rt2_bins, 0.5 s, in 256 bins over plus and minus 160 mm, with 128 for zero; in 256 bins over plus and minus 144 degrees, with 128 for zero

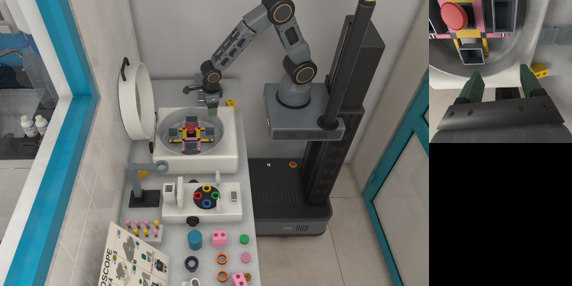R 433 90 185, 2 -3 -100, 19 -98 3, 69. Base. Camera 419 1228 1228, 0 -67 -75, -100 1 0

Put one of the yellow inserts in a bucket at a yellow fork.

0 75 37 107 127 135 135 67 128 128 128
